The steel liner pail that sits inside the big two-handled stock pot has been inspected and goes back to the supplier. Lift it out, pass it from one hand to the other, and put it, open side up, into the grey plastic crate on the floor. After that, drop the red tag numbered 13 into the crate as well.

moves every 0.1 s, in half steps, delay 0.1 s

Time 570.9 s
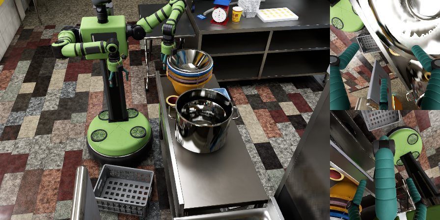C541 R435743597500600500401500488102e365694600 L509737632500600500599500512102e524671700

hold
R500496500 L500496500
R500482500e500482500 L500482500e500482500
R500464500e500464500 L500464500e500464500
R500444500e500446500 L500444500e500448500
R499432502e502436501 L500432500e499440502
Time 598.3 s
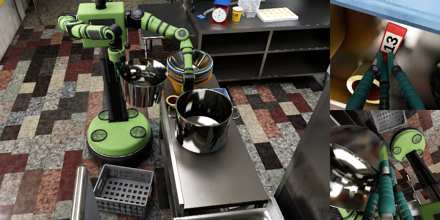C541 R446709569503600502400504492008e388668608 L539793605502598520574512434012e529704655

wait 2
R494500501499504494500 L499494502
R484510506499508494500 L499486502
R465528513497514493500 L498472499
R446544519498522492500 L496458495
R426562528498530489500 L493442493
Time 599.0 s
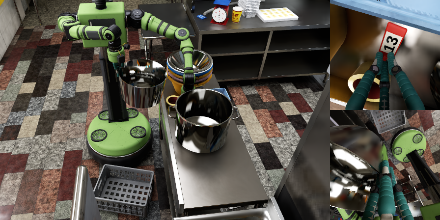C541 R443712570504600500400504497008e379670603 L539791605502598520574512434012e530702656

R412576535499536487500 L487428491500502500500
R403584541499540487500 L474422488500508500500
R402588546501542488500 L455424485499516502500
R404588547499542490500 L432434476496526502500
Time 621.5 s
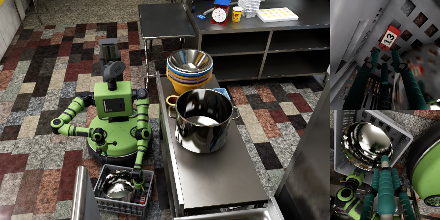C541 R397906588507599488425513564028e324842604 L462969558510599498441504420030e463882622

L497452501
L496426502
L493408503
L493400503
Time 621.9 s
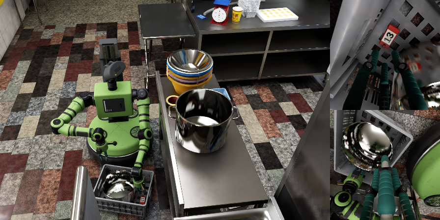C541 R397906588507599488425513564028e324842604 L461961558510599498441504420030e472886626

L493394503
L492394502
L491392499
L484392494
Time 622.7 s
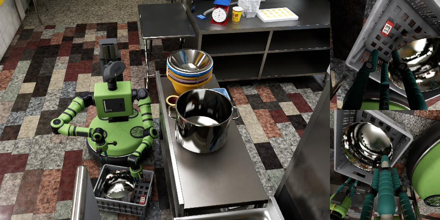C541 R397906588507599488425513564028e324842604 L458930557510599498441504419030e477881623

hold
hold
hold
hold
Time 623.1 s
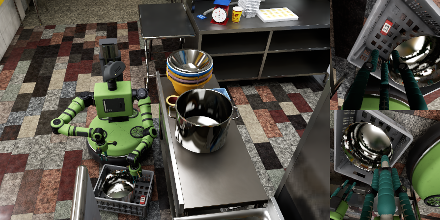C541 R397906588507599488425513564028e324842604 L457928557510599498441504419030e477880623

hold
hold
L501502498
hold
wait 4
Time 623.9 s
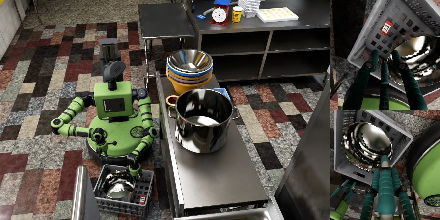C541 R397906588507599488425513564028e324842604 L457928557510599498441504419030e477880623

hold
hold
hold
hold
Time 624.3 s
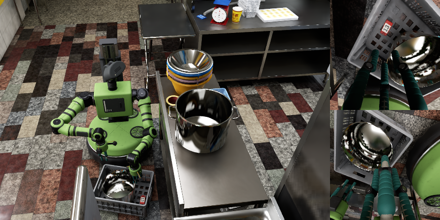C541 R397906588507599488425513564028e324842604 L457928557510599498441504419030e477880623

hold
hold
hold
hold
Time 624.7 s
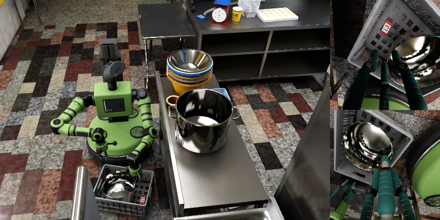C541 R397906588507599488425513564028e324842604 L457928557510599498441504419030e477880623

done
